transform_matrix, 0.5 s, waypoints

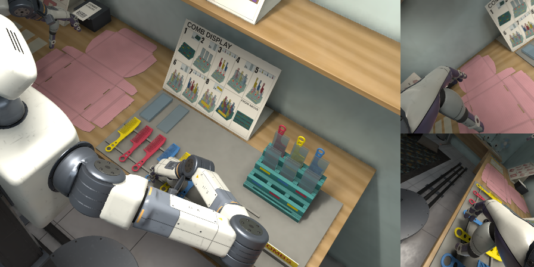R 340 -157 52, -4 7 -100, -5 100 7, 58, tips 15 10 125, 24 83 125, 7 83 126, -10 41 66, -22 39 59. L 468 392 294, 0 0 -100, -100 0 0, 96, tips 15 12 123, 21 -106 124, 4 -106 125, -13 -107 122, -28 -104 102. Camera -146 -618 1272, 48 33 -81, 61 -79 4
right matrix: -0.998 -0.051 -0.040 0.340 -0.053 0.996 0.068 -0.157 0.036 0.070 -0.997 0.052; gripper: 0.058; thumb: 0.015 0.010 0.125; index: 0.024 0.083 0.125; middle: 0.007 0.083 0.126; ring: -0.010 0.041 0.066; little: -0.022 0.039 0.059
left matrix: 0.001 -1.000 -0.001 0.468 -1.000 -0.001 0.001 0.392 -0.001 0.001 -1.000 0.294; gripper: 0.096; thumb: 0.015 0.012 0.123; index: 0.021 -0.106 0.124; middle: 0.004 -0.106 0.125; ring: -0.013 -0.107 0.122; little: -0.028 -0.104 0.102

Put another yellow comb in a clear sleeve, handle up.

right matrix: -0.992 -0.118 -0.035 0.340 -0.118 0.993 -0.010 -0.156 0.036 -0.006 -0.999 0.045; thumb: 0.015 0.010 0.124; middle: 0.007 0.084 0.126; ring: -0.010 0.041 0.065; little: -0.021 0.039 0.059
left matrix: 0.001 -1.000 0.000 0.468 -1.000 -0.001 0.000 0.391 0.000 0.000 -1.000 0.294
